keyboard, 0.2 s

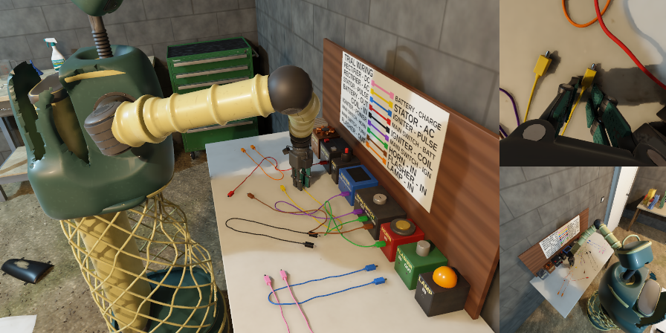R 135 832 1239, 0 100 1, 86 0 50, 24. Base. Camera 850, -4 51 86, 100 9 0

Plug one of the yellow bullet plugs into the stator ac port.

> x24
